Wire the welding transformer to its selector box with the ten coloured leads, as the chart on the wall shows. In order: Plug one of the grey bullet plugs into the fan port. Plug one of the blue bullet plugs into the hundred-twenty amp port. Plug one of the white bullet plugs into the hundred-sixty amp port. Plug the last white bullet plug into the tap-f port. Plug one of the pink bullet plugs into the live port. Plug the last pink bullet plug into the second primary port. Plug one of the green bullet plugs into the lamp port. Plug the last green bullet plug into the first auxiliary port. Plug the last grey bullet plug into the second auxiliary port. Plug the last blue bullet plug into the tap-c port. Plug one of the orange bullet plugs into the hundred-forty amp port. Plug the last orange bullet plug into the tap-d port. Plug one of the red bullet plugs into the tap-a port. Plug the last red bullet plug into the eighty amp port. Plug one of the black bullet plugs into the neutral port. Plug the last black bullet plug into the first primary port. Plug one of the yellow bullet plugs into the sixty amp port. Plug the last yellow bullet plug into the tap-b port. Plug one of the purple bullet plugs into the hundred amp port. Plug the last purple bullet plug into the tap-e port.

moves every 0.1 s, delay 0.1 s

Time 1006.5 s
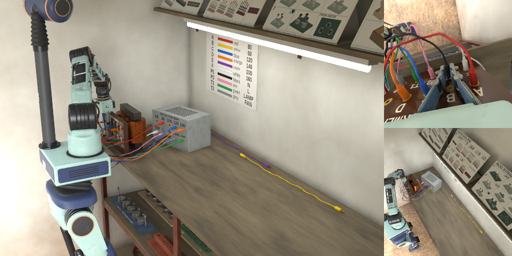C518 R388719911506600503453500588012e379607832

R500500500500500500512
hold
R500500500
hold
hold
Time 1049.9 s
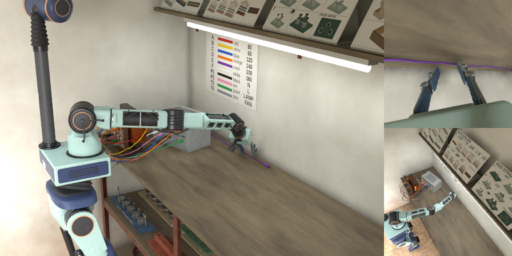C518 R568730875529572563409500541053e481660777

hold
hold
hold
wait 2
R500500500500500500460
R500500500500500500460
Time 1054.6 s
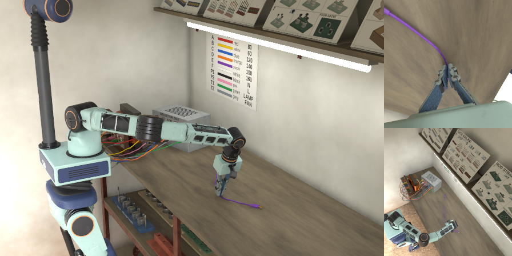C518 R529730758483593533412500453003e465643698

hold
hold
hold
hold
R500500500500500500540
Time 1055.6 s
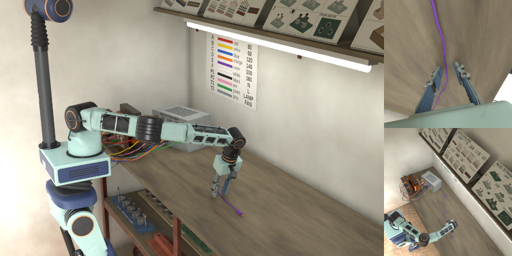C518 R529730758483593533411500453044e465643698

hold
hold
R500498500
R501494499
R501487498
R502480497
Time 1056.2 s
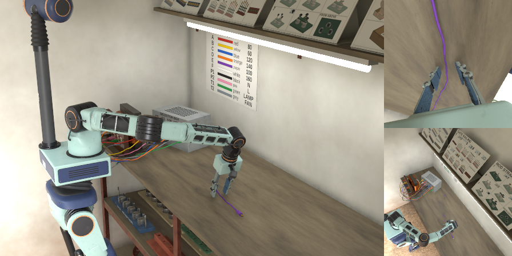C518 R530728758483593533411500453046e464641698

R502475496
R503473495
R502477496
R501485498e498496499
R500492499
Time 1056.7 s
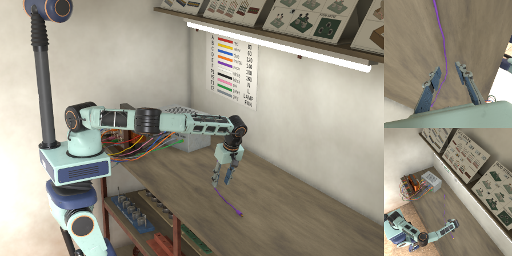C518 R531715756483593533411500454046e463635698

hold
hold
R500500501
hold
R502500498500502500480
R505500494500504500500
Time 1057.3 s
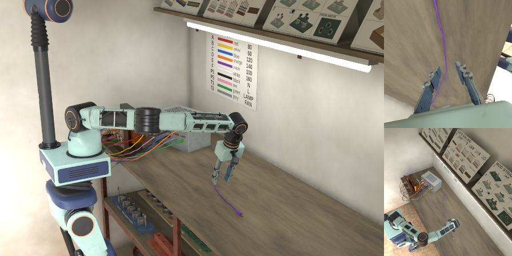C518 R531714755483593533411500454046e463635698

R505500504499506500479
R503500525498507499500
R500501545497507498500
R499501557496508498500e513489521
R499500561495509499500e516489528
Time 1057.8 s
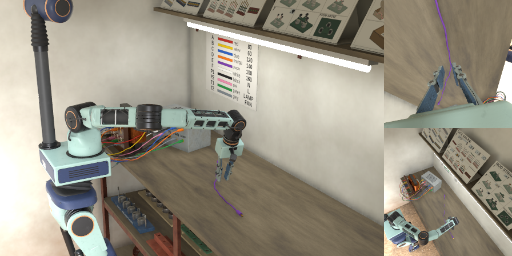C518 R532714765487594533407500463025e465632701

R500500564495510498500e518489533
R500500563496510498500
R499500562496509499500
R500500562496509499500
R500500564496510499500e515493551
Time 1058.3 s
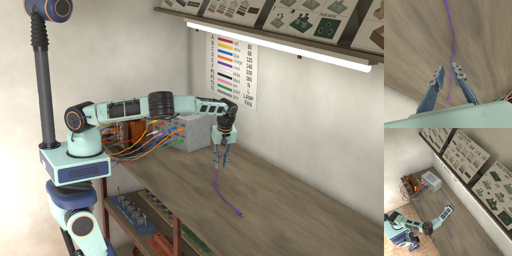C518 R531714799494596526402499480025e475626721

R499500564496510498500e514498554
R499500562495509499500e510500557
R500499562496509499500e507502560
R500500564496510499500e503506564
R499501563496510499500e499510567
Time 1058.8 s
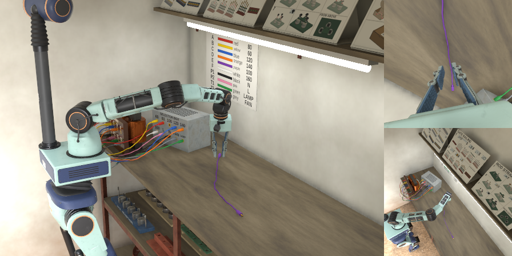C518 R530714834499598518400499498025e481625752

R499502562496509499500e494516569
R500503558496508499500e488521568
R501505550497507499500
R501505535498505499500
R501506520499503499500
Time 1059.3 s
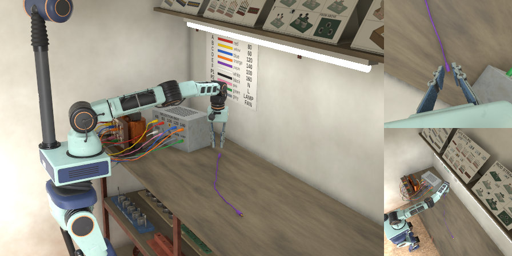C518 R529716867501600509401499515025e474637794

R502505510
R502504505
hold
hold
hold
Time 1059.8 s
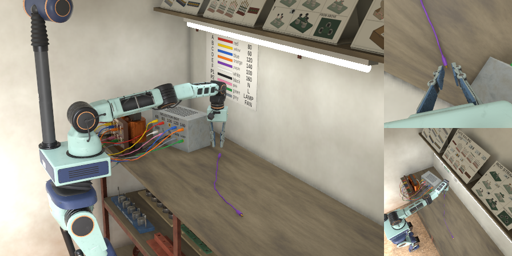C518 R530718871502600509401500517025e472640799

hold
hold
hold
R501505497500500499500
R503512494500499498500
R504521493499499497500
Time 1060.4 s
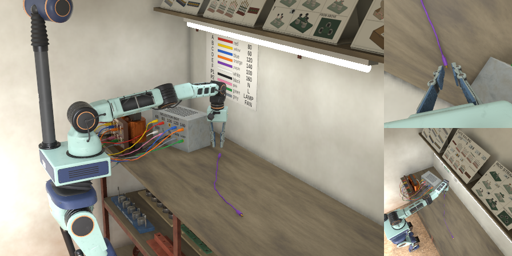C518 R530720871503600509401501517025e473640796

R504526494499499497500
R503524497
R502516500
R500508501
hold
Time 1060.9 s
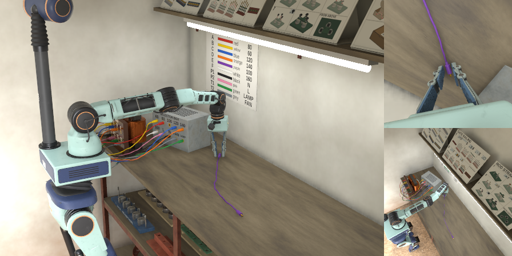C518 R532731869506600508401504515025e474644796

R500500500500499500476
hold
R500501500
hold
hold
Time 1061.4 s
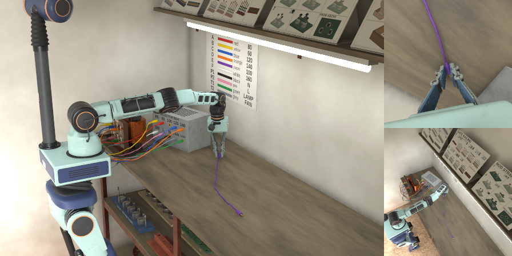C518 R532731869506600508401505515013e474644796

hold
hold
hold
R497494498500501500500
R493487496500502500500
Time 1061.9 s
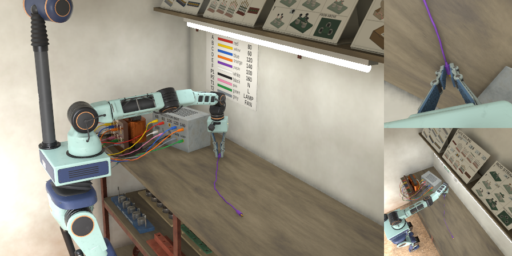C518 R531730869506600508401505515012e474643795

R488473493500504501500
R482462491500506503500e504469476
R473453489501507503500e504461471
R464450490501508503500e499455471
R453455494500510503500e493455477
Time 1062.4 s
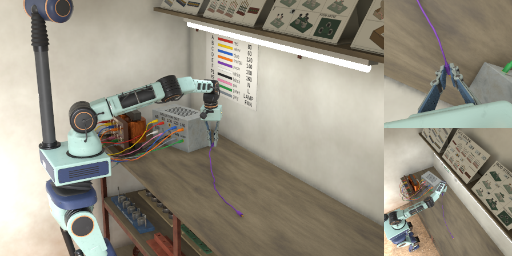C518 R519709864504600509404502526012e476623781

R446465500500511503500e489460485
R440475505500512502500e486463492
R436482509500512501500e484468499
R437488514499511501500e483474507
R438490519499512501500e482479516
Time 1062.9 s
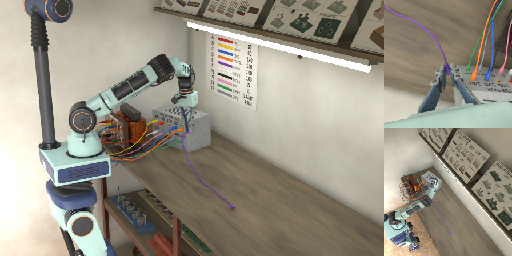C518 R490697865505600508410500544012e470606776

R445493532500514501500e482488529
R455496545500514501500e482500542
R466500555500514501500e482512551
R475504558501513500500e481520553
R483512550501510499500e483524547
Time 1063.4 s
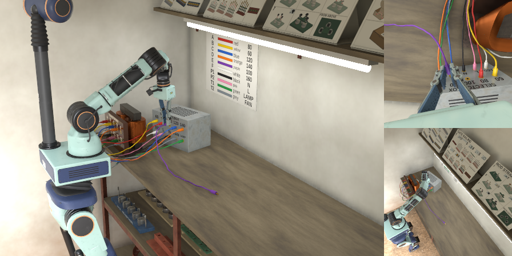C518 R465694887504600506425499566012e460603795

R489521537500507500500e487525536
R495521521e494520522
R500515508501501500500
R502508501
R501504500
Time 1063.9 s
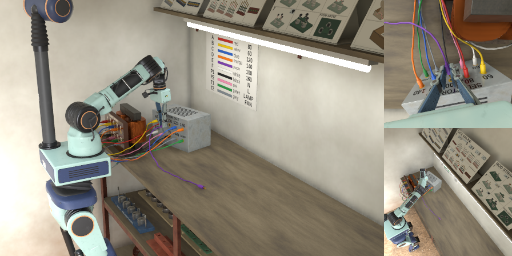C518 R461703901505600505431499572012e454614811

hold
hold
R501500500
hold
hold
hold
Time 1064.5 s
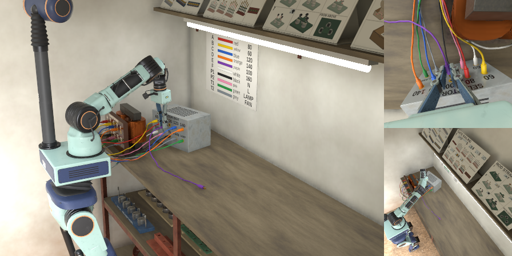C518 R461704901505600505431499572012e454614812

R502500502500500499500
R504499504
R505499505
R505500504
R505500504
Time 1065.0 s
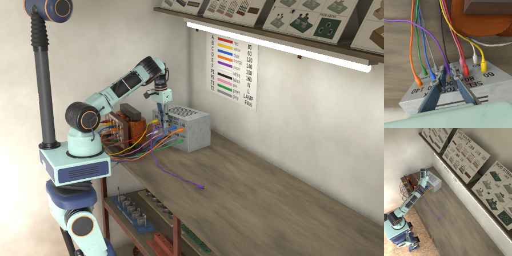C518 R462704903505600505431500572012e453615813

R504500504
hold
hold
hold
R504500504
R507500507
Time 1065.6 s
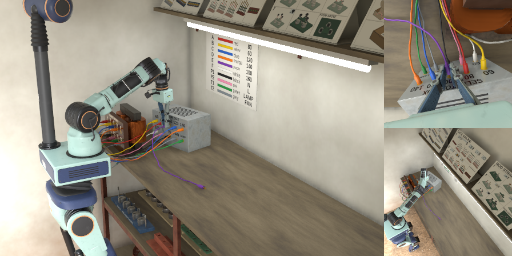C518 R463704904505600505431500572012e453617814

R510500510
R511500511
R509500509
R507500507
R504500504
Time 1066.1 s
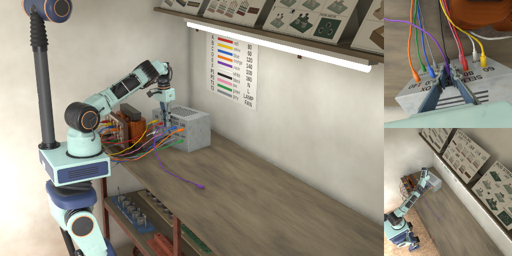C518 R465704905504600503431501572012e451621817

R501500501
R500500500
hold
hold
R500500501500500499512
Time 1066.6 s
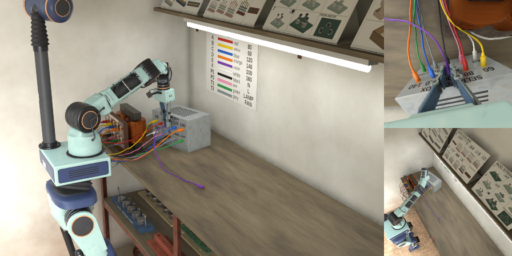C518 R465704905505600505431500572012e452618816

hold
hold
hold
hold
hold
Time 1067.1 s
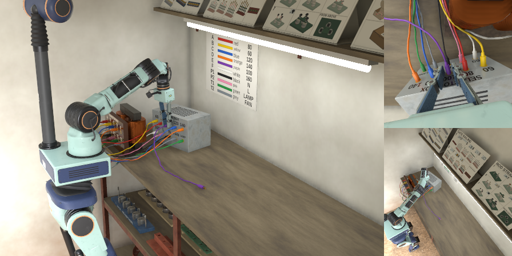C518 R465704905506600505431501572025e452618816

R498495498
R496488494500501500500
R496482483500504500500e507482482
R499482471500507500500
R510490457500513500500
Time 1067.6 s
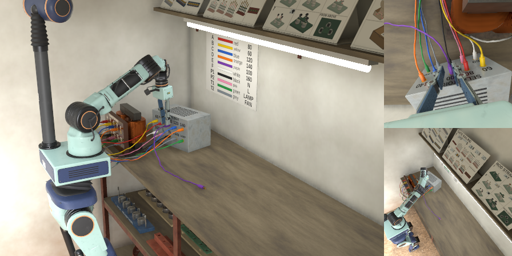C518 R464697899507600505435501576025e454610809

R518501446500519501500
R522506441500521501500e513474455
R522506440500521500500e509477456
R521506441500521500500e505479458
R521506441499522500500e501480461
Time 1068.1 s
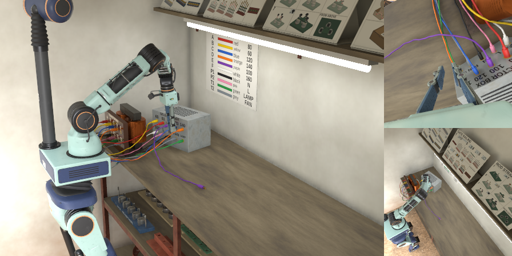C518 R475699868508600503468500595025e460596784

R522505441499522501500e499481464
R522506440499522501500e496482464
R521506441500521500500e495485466
R521506440499521500500e493486467
R522506440499521500500e493488470
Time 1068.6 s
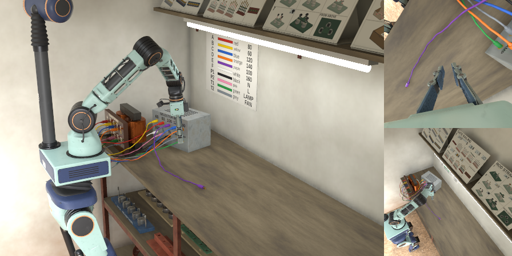C518 R488702835509600500508499600025e457586765

R522506441499521500500e493490472
R522506440499522500500e493491473
R521506441500521500500e493493475
R521507441500521500500e494496476
R520508442499521500500e496499478
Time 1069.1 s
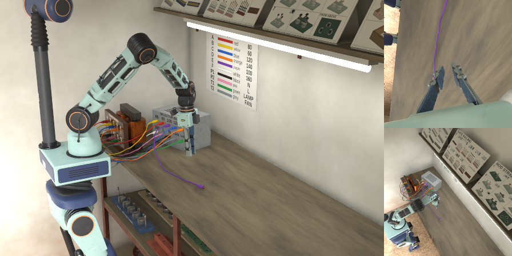C518 R500706803507600497547500588025e454582750

R521510445499520499500e499501480
R519513449499518499500e502504482
R515516458499515500500
R513519466499512500500
R508517480500507500500
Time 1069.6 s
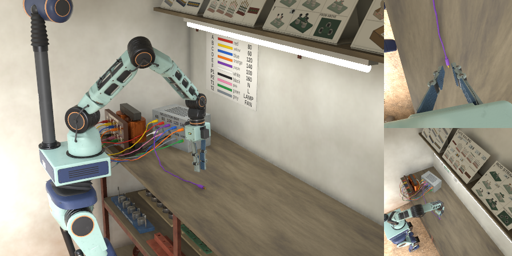C518 R509713780506600494571500571025e455584742

R503513493
R501507499
R500503500499500499500
hold
hold
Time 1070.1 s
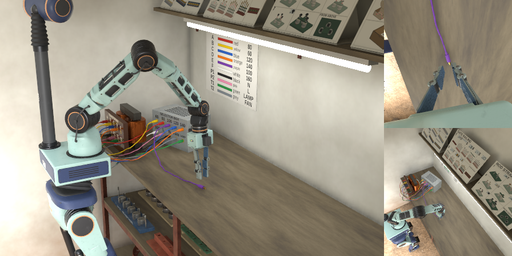C518 R511718776506600493574500568025e458587741

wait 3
R499503502
R498508504500499500500
R496514508
R495519510501498501500
R497522507
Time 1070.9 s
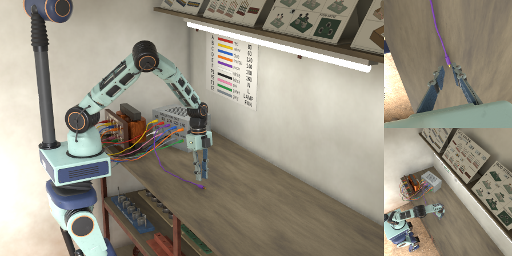C518 R510721778506600493573500568025e459588742

R499522503500499500500
R500516501e508509502
R500510501
R500505499
hold
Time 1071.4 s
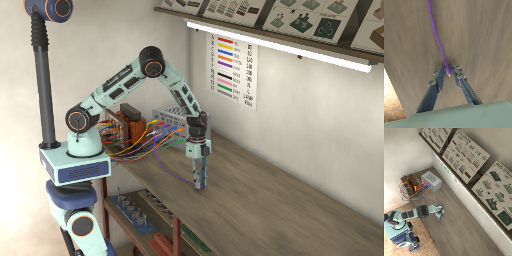C518 R509731780506600494572500569024e464593745

hold
R500501500500500500475
hold
hold
hold
